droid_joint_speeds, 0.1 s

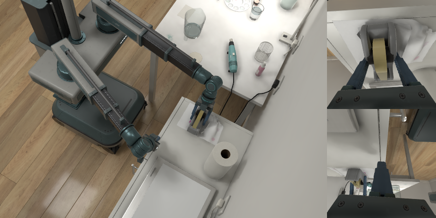R joints 22 84 84 35 -100 -104, 588 -244 852, 5 59 -80, -100 9 0, 0. L joints -10 133 135 25 -85 -79, 715 -45 827, 2 -42 -91, 100 4 0, 58. Torso joints 555. Camera 811 -786 2423, -16 40 -90, 87 49 6

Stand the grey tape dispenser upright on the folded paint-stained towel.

[0.00, -0.001, -0.001, -0.01, 0.00, 0.00, 1.00, 0.00, -0.006, -0.007, 0.00, 0.00, 0.00, 0.40, -0.008]
